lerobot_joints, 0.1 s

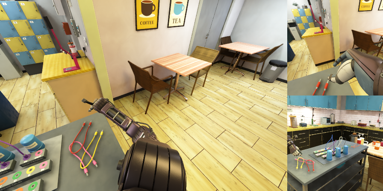R joints 7 40 22 90 15 -59 82, 504 -541 180, 69 10 -72, 14 -99 0, 15, tips 12 20 105, 13 59 105, 6 36 62, -8 34 55, -18 33 50. Torso joints 809. Base. Head -78 37. Camera 68 -89 684, 16 -78 -60, -98 -20 0
{"j1.pos": 6.9, "j2.pos": 39.9, "j3.pos": 21.5, "j4.pos": 89.6, "j5.pos": 15.0, "j6.pos": -58.6, "j7.pos": 82.0, "grip.pos": 19, "thumb_x.pos": 12.4, "thumb_y.pos": 19.9, "thumb_z.pos": 104.7, "index_x.pos": 12.8, "index_y.pos": 59.1, "index_z.pos": 105.1, "middle_x.pos": 5.7, "middle_y.pos": 36.3, "middle_z.pos": 61.8, "ring_x.pos": -8.1, "ring_y.pos": 33.6, "ring_z.pos": 55.2, "little_x.pos": -18.0, "little_y.pos": 32.6, "little_z.pos": 49.5, "t1.pos": 808.7, "forward.pos": 0.0, "left.pos": 0.0, "turn_left.pos": 0.0, "pan.pos": -78.2, "tilt.pos": 37.1}

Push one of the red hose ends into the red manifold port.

{"j1.pos": 7.0, "j2.pos": 40.0, "j3.pos": 21.6, "j4.pos": 89.7, "j5.pos": 15.1, "j6.pos": -58.9, "j7.pos": 81.9, "grip.pos": 19, "thumb_x.pos": 12.4, "thumb_y.pos": 19.7, "thumb_z.pos": 104.7, "index_x.pos": 12.7, "index_y.pos": 59.2, "index_z.pos": 105.1, "middle_x.pos": 5.7, "middle_y.pos": 36.1, "middle_z.pos": 61.1, "ring_x.pos": -8.1, "ring_y.pos": 33.5, "ring_z.pos": 55.2, "little_x.pos": -17.8, "little_y.pos": 32.7, "little_z.pos": 49.6, "t1.pos": 799.4, "forward.pos": -0.1, "left.pos": -0.1, "turn_left.pos": 0.0, "pan.pos": -78.2, "tilt.pos": 37.1}
